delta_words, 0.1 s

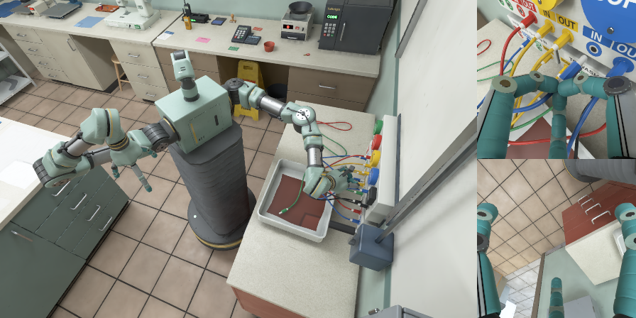R -399 691 493, 0 100 0, 100 0 8, 142, tips 0 -82 147, 71 41 147, -71 41 147. L 395 921 574, 76 50 41, 59 -29 -75, 2, tips 0 11 130, 8 -1 134, -8 0 134. Base. Camera 1132, -6 79 61, 100 8 0

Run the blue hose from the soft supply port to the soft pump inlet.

R right 0 L right 13 down 3 near 5 tipaway 0 close 2t500497498i484505489m516504489 B500500500
